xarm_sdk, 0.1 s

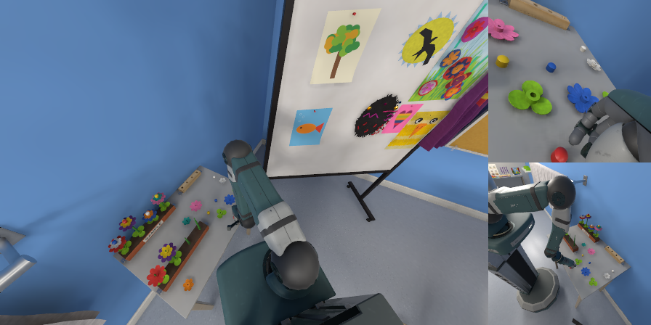R 414 70 27, 1 14 -99, 100 -5 0, 14, tips 17 27 107, 18 67 108, 7 43 74. Base. Camera 15 148 962, 64 -21 -74, -32 -95 0
arm.set_servo_cartesian([414.1, 70.1, 27.1, 179.9, -7.9, 87.3])
arm.set_gripper_position(121)
arm.move_thumb(17.4, 26.6, 106.8)
arm.move_index(17.8, 67.2, 107.5)
arm.move_middle(6.6, 43.5, 74.0)
base.move(0.0, 0.0, 0.0)

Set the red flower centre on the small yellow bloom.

arm.set_servo_cartesian([421.9, 68.6, 19.1, 179.9, -7.9, 86.8])
arm.set_gripper_position(122)
arm.move_thumb(17.3, 26.8, 106.7)
arm.move_middle(6.6, 43.5, 73.6)
